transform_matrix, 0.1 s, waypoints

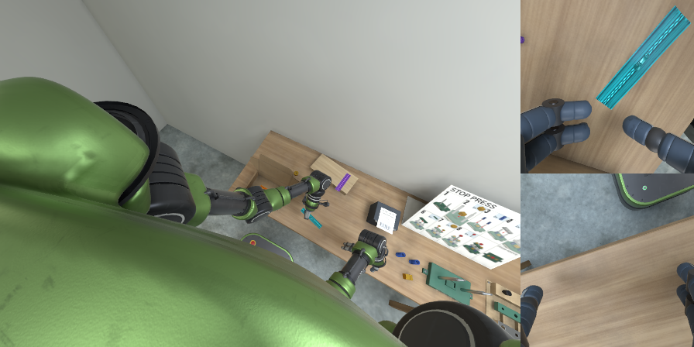R 313 -388 49, -3 0 -100, 26 97 -1, 126, tips 0 -75 145, 12 76 145, -12 77 145. L 418 -71 50, 0 1 -100, -96 -26 -1, 27, tips 0 22 130, 12 -22 131, -12 -22 131. Base. Camera 87 28 981, 38 21 -90, 48 -88 0
right matrix: -0.965 0.261 -0.031 0.313 0.261 0.965 -0.003 -0.388 0.029 -0.011 -1.000 0.049; gripper: 0.126; thumb: 0.000 -0.075 0.145; index: 0.012 0.076 0.145; middle: -0.012 0.077 0.145
left matrix: 0.264 -0.964 0.005 0.418 -0.964 -0.264 0.012 -0.071 -0.010 -0.008 -1.000 0.050; gripper: 0.027; thumb: 0.000 0.022 0.130; index: 0.012 -0.022 0.131; middle: -0.012 -0.022 0.131
base: 0.000 0.000 0.000

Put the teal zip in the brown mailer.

right matrix: -0.953 0.302 -0.007 0.309 0.302 0.953 -0.014 -0.393 0.002 -0.015 -1.000 0.046; thumb: 0.000 -0.075 0.146; index: 0.012 0.074 0.147; middle: -0.012 0.073 0.146
left matrix: -0.125 -0.992 0.008 0.414 -0.992 0.125 0.010 -0.081 -0.011 -0.007 -1.000 0.049; gripper: 0.020; thumb: 0.000 0.017 0.130; index: 0.012 -0.017 0.131; middle: -0.012 -0.017 0.131
